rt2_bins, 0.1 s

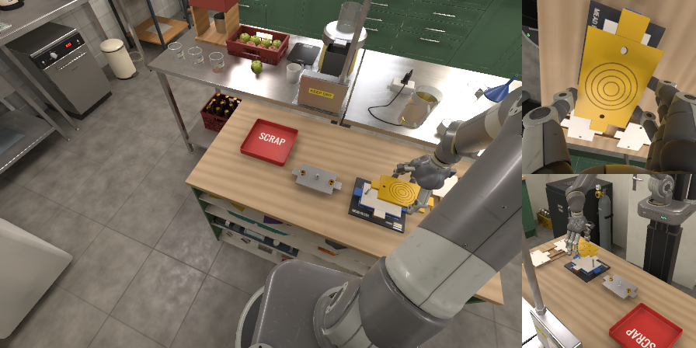R 534 -225 998, -1 -1 -100, 99 11 -1, 138, tips 0 -66 179, 30 70 178, 0 95 176, -30 55 178. Base. Camera 8 175 1729, 53 14 -83, 26 -97 0

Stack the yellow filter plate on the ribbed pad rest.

0 122 111 128 128 128 128 48 128 128 128 128 128 128 128 128 128 128 128 128 128 128 128
